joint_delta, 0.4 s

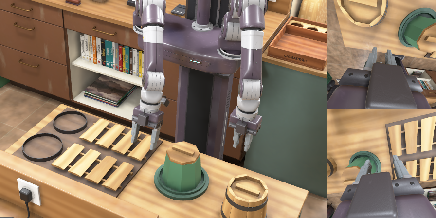R joints -31 53 15 67 -15 32 43, 556 71 978, 28 0 -96, 0 -100 0, 64. L joints 27 35 18 91 0 36 -27, 439 383 1013, 0 0 -100, 0 -100 0, 28. Torso joints 814. Base. Camera 1797 761 2149, -72 -36 -59, -47 88 3

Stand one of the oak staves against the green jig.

R568589527457467405473500 L500499500501500499500500 B500500500
